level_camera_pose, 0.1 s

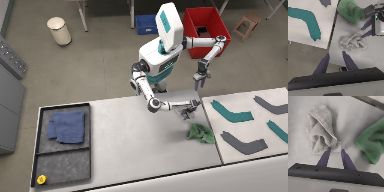R 440 1394 519, 0 100 0, 35 0 -94, 44. L 556 1250 728, 15 95 -27, -86 0 -50, 55. Base. Camera 1429, 6 89 45, 100 -7 0
R610848380500600500535500406044 L639813432515595473414500450055 B500500500

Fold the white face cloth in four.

R610850380500600500536500407044
